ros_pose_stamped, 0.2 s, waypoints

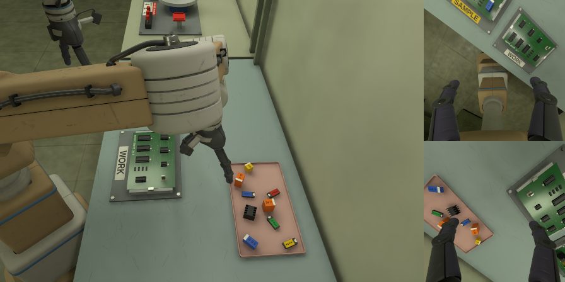R 389 -380 142, 0 0 -100, -16 99 0, 126, tips 0 -74 146, 0 74 147. L 283 -23 273, 0 0 -100, 0 -100 0, 126, tips 0 75 146, 0 -74 147. Base. Camera 66 -688 724, 50 45 -74, 71 -70 5
right_pose: {position: {x: 0.3891, y: -0.3799, z: 0.1420}, orientation: {x: -0.079, y: 0.997, z: 0.002, w: 0.000}}
right_gripper: {position: 0.1261}
right_thumb: {thumb_x: 0.0000, thumb_y: -0.0744, thumb_z: 0.1461}
right_index: {index_x: 0.0000, index_y: 0.0737, index_z: 0.1467}
left_pose: {position: {x: 0.2829, y: -0.0226, z: 0.2732}, orientation: {x: -1.000, y: 0.000, z: 0.000, w: 0.000}}
left_gripper: {position: 0.1261}
left_thumb: {thumb_x: 0.0000, thumb_y: 0.0746, thumb_z: 0.1460}
left_index: {index_x: 0.0000, index_y: -0.0741, index_z: 0.1465}
base: {forward: 0.0000, left: 0.0000, turn_left: 0.000}

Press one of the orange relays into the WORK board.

right_pose: {position: {x: 0.3895, y: -0.3801, z: 0.1418}, orientation: {x: -0.078, y: 0.997, z: 0.002, w: 0.000}}
right_index: {index_x: 0.0000, index_y: 0.0736, index_z: 0.1468}
left_pose: {position: {x: 0.2834, y: -0.0228, z: 0.2730}, orientation: {x: -1.000, y: 0.000, z: 0.001, w: 0.001}}
base: {forward: 0.0032, left: -0.0460, turn_left: 0.093}
